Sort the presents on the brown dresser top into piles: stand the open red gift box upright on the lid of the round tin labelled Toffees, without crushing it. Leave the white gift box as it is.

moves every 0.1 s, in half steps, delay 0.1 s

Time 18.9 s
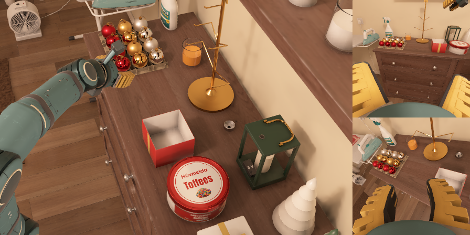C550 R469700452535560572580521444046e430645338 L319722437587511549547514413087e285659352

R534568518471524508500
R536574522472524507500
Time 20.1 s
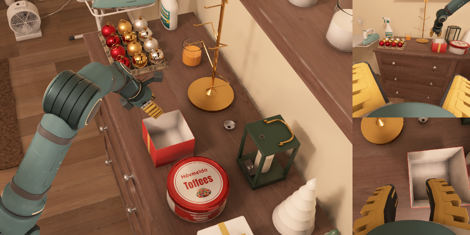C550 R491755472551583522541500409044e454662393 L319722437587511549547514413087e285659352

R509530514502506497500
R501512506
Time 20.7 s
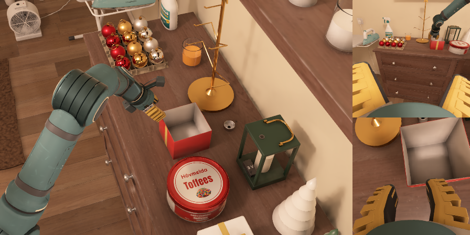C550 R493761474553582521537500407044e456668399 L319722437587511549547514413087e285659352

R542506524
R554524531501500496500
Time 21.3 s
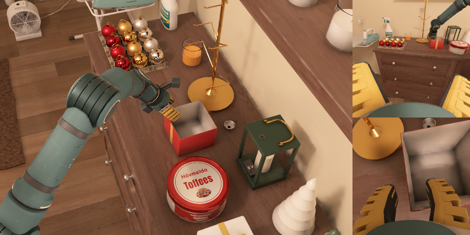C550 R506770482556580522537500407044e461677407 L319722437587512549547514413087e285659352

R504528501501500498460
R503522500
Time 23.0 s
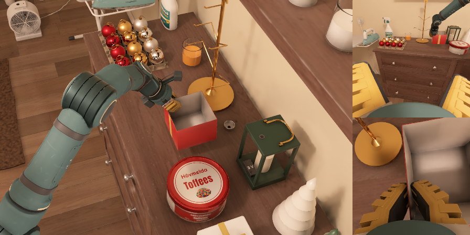C550 R508755477558579519534497406000e458668398 L319722437587511549547514413087e285659352

R514438421494504498500
R518458409492506497500
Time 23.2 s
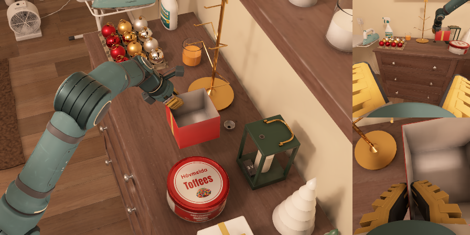C550 R509748472558579517534496406000e457666395 L319722437587511549547514413087e285659352

R519478402492506497500
R520496397
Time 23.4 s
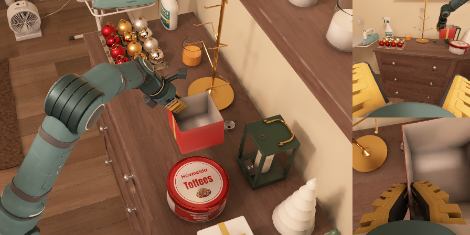C550 R511743462560579514532493405000e455660388 L319722437587511549547514413087e285659352

R520510400
R518522409
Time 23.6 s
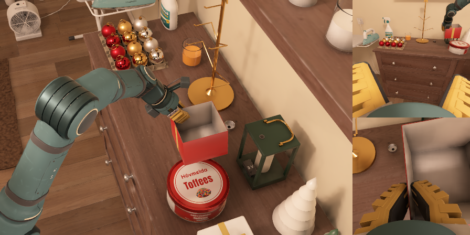C550 R513743448560579512530491405000e452655379 L319722437587511549547514413087e285659352

R516528419
R511530438
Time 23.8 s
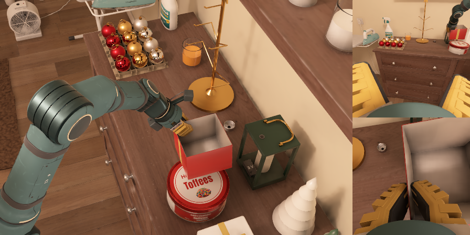C550 R515746438560579512530491405000e451654376 L319722437587511549547514413087e285659352

R506530455
R506526469
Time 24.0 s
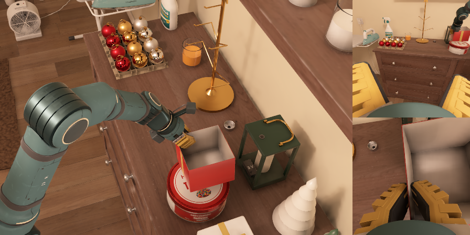C550 R516748433560579512531491405000e451653375 L319722437587511549547514413087e285659352

R502520484
R500512493
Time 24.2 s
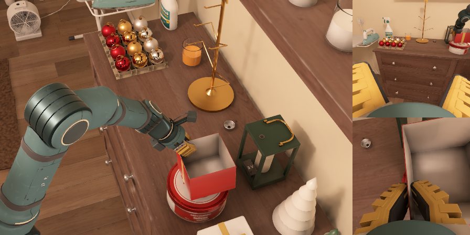C550 R517751429560579512530491405000e452654375 L319722437587511549547514413087e285659352

R500504497
hold
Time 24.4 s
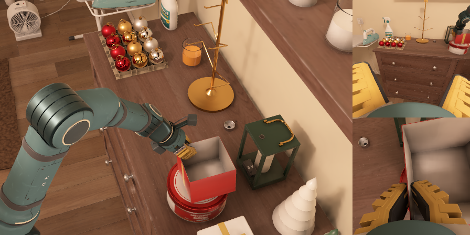C550 R517752429560579512530491405000e452654375 L319722437587511549547514413087e285659352

hold
R498500499502500501500
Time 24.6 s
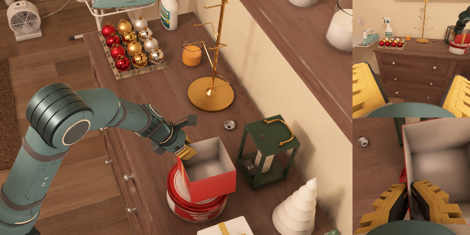C550 R517752429560579512530491405000e452654375 L319722437587511549547514413087e285659352

R494500501504500505500
R491500498506500509500
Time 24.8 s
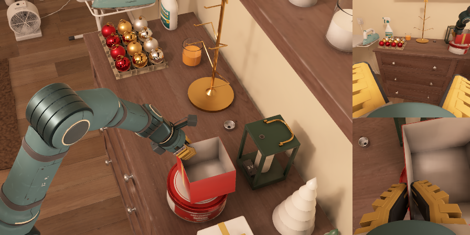C550 R516753429559580513530493405000e452654375 L319722437587511549547514413087e285659352

R488500499507500510500
R491502498508500509500
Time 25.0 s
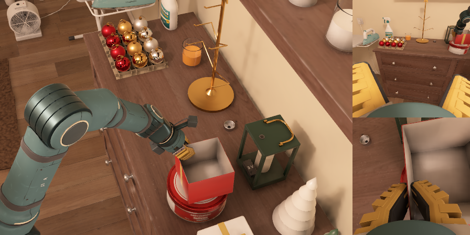C550 R516753429556581514531496405000e451653375 L319722437587511549547514413087e285659352

R493502500507500508500
R494504501504500505500
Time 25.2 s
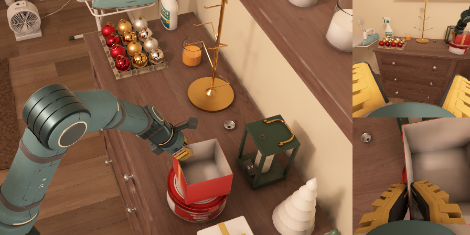C550 R515753428554583517530500405000e451653374 L319722437587511549547514413087e285659352

R496506499503500502500
R497506500
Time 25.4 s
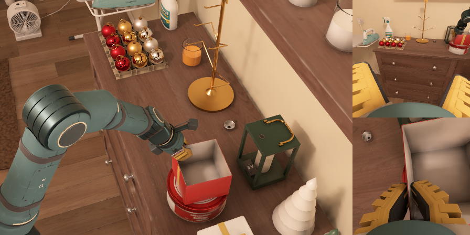C550 R514753428552583518531501405000e451653373 L319722437587511549547514413087e285659352

R500504500
hold
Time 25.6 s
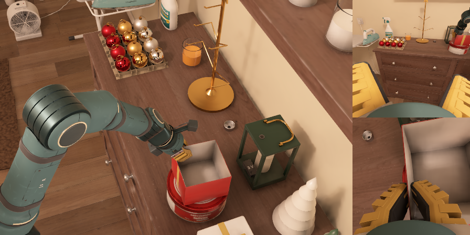C550 R514754428552583519531502405000e451653374 L319722437587511549547514413087e285659352

hold
hold
R500500500500500500510
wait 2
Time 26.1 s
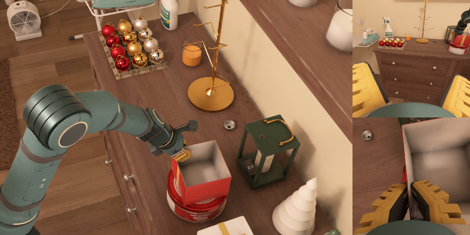C550 R514754428552583519531502405000e451653374 L319722437587511549547514413087e285659352

hold
hold
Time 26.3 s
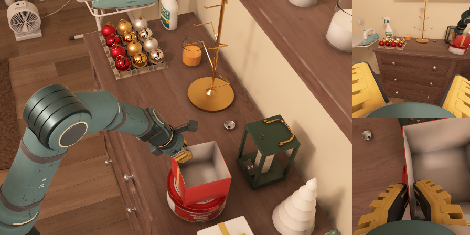C550 R514754428552583519531502405018e451653374 L319722437587511549547514413087e285659352

hold
R497490500500500500526
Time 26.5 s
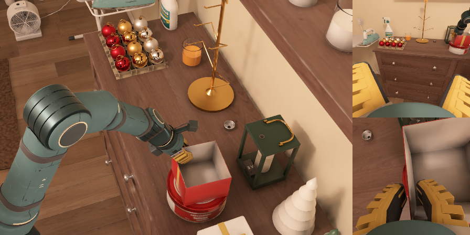C550 R514754428552583519531502405018e451653374 L319722437587511549547514413087e285659352

R494470498
R486448495
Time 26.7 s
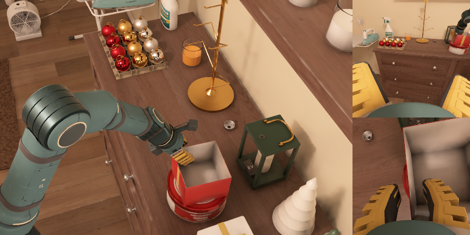C550 R514751428552583519530502405045e449652372 L319722437587511549547514413087e285659352

R480428493
R468416489500500500540
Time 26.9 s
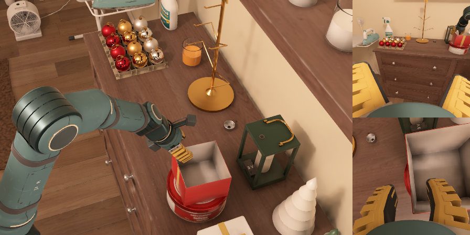C550 R512746428552583519531502405045e448651370 L319722437587511549547514413087e285659352

R456412485500500500540
R450422483499500502525e445480444
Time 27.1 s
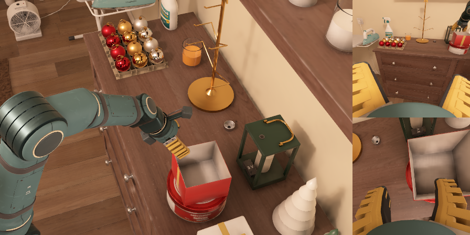C550 R507734426552583519531502405084e439646360 L319722437587511549547514413087e285659352

R455442484
R468466489
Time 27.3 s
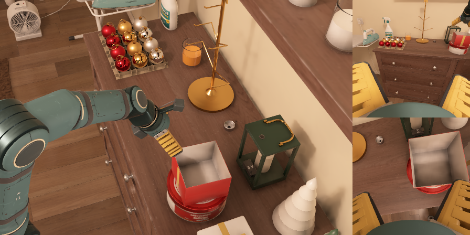C550 R503728424552583519531502405087e436645357 L319722437587511549547514413087e285659352

R486488495
hold
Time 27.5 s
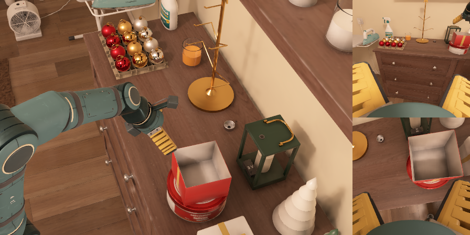C550 R500725423552583519531502405087e433644353 L319722437587511549547514413087e285659352

hold
hold
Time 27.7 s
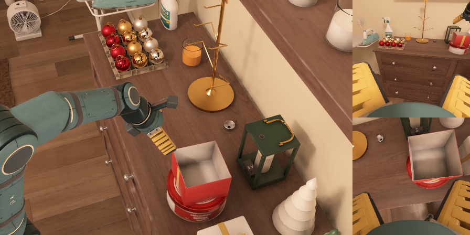C550 R500726423552584519531502405087e432644353 L319722437587511549547514413087e285659352

hold
hold
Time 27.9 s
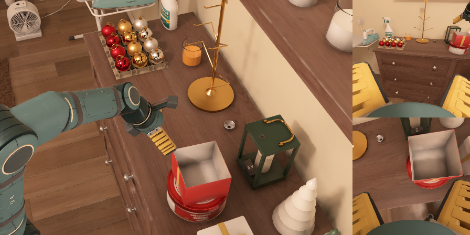C550 R500726423552584519531502405087e433644353 L319722437587511549547514413087e285659352

hold
hold
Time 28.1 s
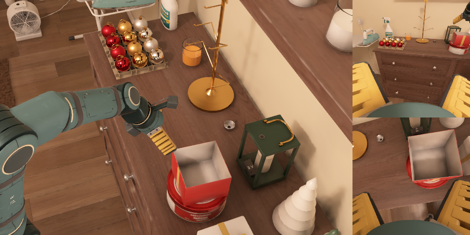C550 R500726423552584519531502405087e433644353 L319722437587511549547514413087e285659352

hold
hold
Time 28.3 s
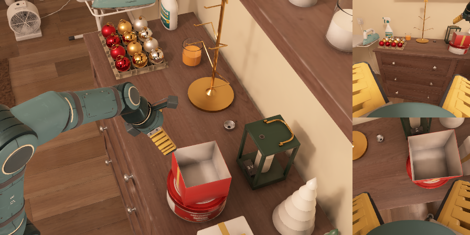C550 R500726423552584519531502405087e433644353 L319722437587511549547514413087e285659352

done
